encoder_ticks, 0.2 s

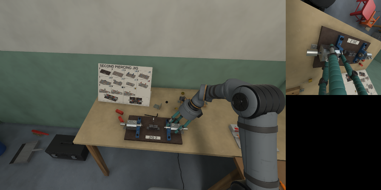R joints 67 -78 33 101 15 54 94, 493 29 62, 0 36 -93, -88 45 18, 56. Torso joints 672. Base. Camera 24 176 714, 75 7 -66, 9 -100 0
2814,1166,2421,3192,2216,2667,3122,56,672,0,0,2048

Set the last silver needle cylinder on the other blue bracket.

2814,1166,2421,3192,2216,2667,3122,67,672,0,0,2048
